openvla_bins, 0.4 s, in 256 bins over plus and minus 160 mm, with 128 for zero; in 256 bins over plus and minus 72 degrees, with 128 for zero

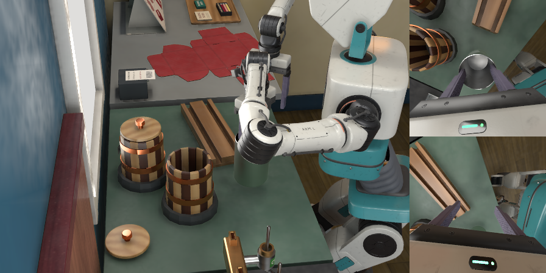R 199 -117 1786, 0 82 57, 91 23 -33, 105. L 141 15 1619, 0 82 57, 69 -41 60, 74. Base. Camera 1130, 0 -82 -57

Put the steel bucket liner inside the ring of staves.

128 128 128 128 128 128 208 128 128 128 128 128 128 151 131 128 123
